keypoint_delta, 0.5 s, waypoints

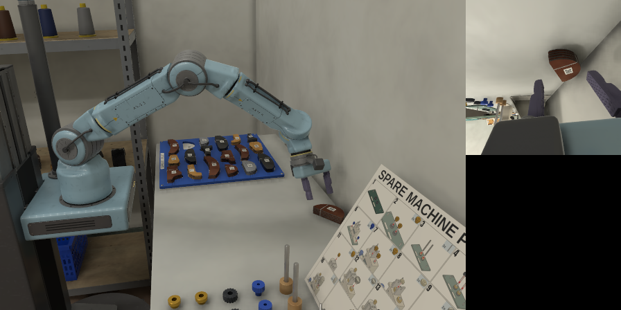R 202 524 994, 20 91 -37, 87 1 50, 63. Base. Camera 1367, -1 37 93, 100 3 0

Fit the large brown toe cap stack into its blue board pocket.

R515509465535501500511499533 B500500500
